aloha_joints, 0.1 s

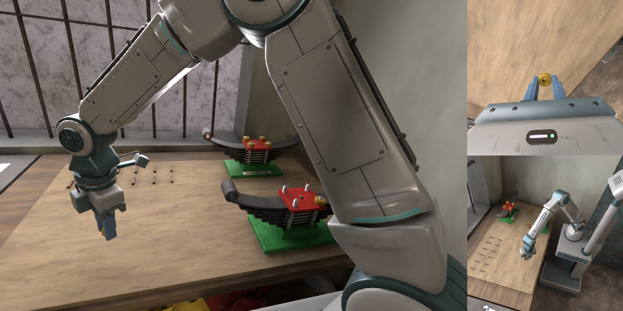R joints -33 34 24 104 -19 46 121, 378 392 79, 0 0 -100, -82 -58 0, 25. Torso joints 495. Base. Camera -32 256 462, 86 -27 -44, -25 -96 11
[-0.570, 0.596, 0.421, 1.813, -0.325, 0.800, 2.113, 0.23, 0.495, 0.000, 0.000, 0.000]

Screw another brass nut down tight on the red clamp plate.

[-0.465, 0.485, 0.485, 1.861, -0.290, 0.864, 1.945, 0.17, 0.495, 0.000, 0.000, 0.000]
